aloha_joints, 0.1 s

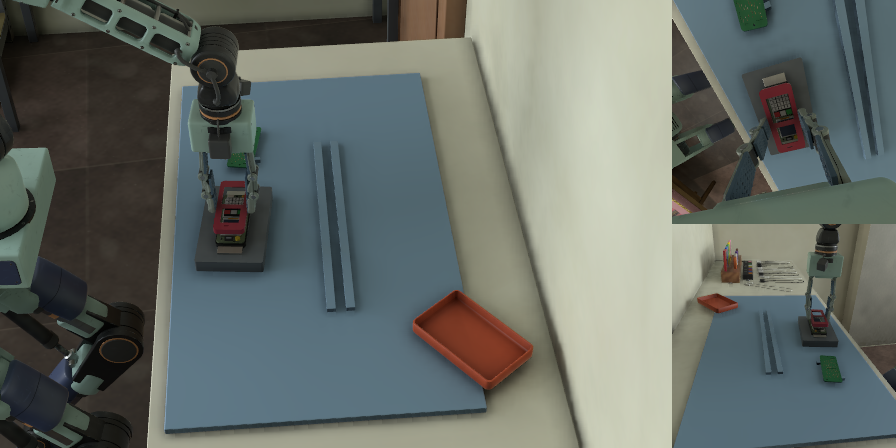R joints 23 11 19 112 -4 57 -89, 441 -40 89, 0 1 -100, 100 -6 0, 49. Torso joints 259. Camera 611 -1369 1319, 0 72 -70, 100 -2 -2
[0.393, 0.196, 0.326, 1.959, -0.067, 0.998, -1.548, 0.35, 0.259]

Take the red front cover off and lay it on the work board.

[0.394, 0.189, 0.326, 1.948, -0.063, 1.018, -1.551, 0.28, 0.259]
